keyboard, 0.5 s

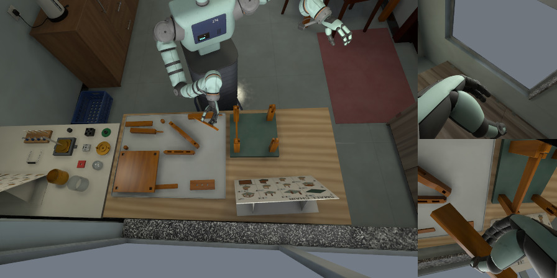R -125 937 469, -54 25 -80, 57 81 -12, 31, tips 13 15 105, 18 58 106, 4 58 105. L 456 731 700, 47 74 -49, -36 66 65, 51, tips 12 -7 104, 18 -71 105, 3 -71 105. Base. Camera 2007, -11 92 37, 99 12 0

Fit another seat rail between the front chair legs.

R> d1 w1 x15 L> d1 w1 B -15 139 -0.1
